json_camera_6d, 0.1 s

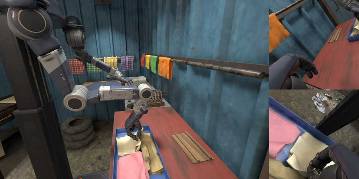R 16 240 651, 36 89 27, -93 35 7, 0, tips 15 44 122, 24 54 125, 5 53 123, -10 43 56, -22 42 51. L -44 15 1054, 34 94 4, -71 22 67, 45, tips 15 -17 124, 24 -77 125, 6 -77 125, -10 -40 66, -21 -39 60. Base. Camera 1290, -5 -96 -29
{"right": {"position": [0.016, 0.240, 0.651], "rotation": [0.035, 0.277, -0.960, -0.933, 0.353, 0.067], "gripper": 0.000, "thumb": [0.015, 0.044, 0.122], "index": [0.024, 0.054, 0.125], "middle": [0.005, 0.053, 0.123], "ring": [-0.010, 0.043, 0.056], "little": [-0.022, 0.042, 0.051]}, "left": {"position": [-0.044, 0.015, 1.054], "rotation": [-0.624, 0.253, -0.739, -0.705, 0.224, 0.672], "gripper": 0.045, "thumb": [0.015, -0.017, 0.124], "index": [0.024, -0.077, 0.125], "middle": [0.006, -0.077, 0.125], "ring": [-0.010, -0.040, 0.066], "little": [-0.021, -0.039, 0.060]}, "base": [0.000, 0.000, 0.000]}

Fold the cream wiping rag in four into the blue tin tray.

{"right": {"position": [0.016, 0.241, 0.651], "rotation": [0.032, 0.280, -0.960, -0.936, 0.344, 0.069], "gripper": 0.000, "thumb": [0.018, 0.065, 0.112], "index": [0.021, 0.043, 0.120], "middle": [0.005, 0.045, 0.119], "ring": [-0.010, 0.043, 0.056], "little": [-0.022, 0.042, 0.051]}, "left": {"position": [-0.044, 0.015, 1.054], "rotation": [-0.624, 0.253, -0.739, -0.705, 0.224, 0.672], "gripper": 0.045, "thumb": [0.015, -0.017, 0.124], "index": [0.023, -0.076, 0.125], "middle": [0.006, -0.077, 0.125], "ring": [-0.010, -0.040, 0.065], "little": [-0.021, -0.039, 0.060]}, "base": [0.000, 0.000, 0.000]}
